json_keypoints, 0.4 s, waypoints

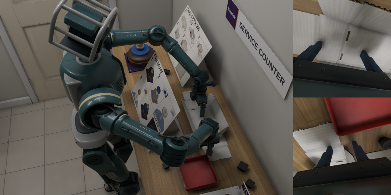R 470 -250 884, 1 13 -99, -100 0 -1, 56. L 526 12 875, 0 0 -100, 2 -100 0, 110. Base. Camera 103 -1014 2153, 10 67 -74, 98 -20 -5
{"right": {"points": [469.0, -266.1, 1002.8, 507.6, -250.3, 884.1, 432.1, -250.2, 883.6]}, "left": {"points": [526.2, 12.5, 994.7, 527.4, -52.6, 874.8, 524.2, 77.3, 874.7]}, "base": [0.0, 0.0, 0.000]}

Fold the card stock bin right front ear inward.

{"right": {"points": [497.6, -242.1, 1001.8, 535.4, -225.9, 882.9, 459.8, -227.0, 882.7]}, "left": {"points": [526.6, 14.3, 983.9, 527.6, -51.5, 864.4, 523.8, 78.4, 863.5]}, "base": [-0.6, 0.1, 0.000]}
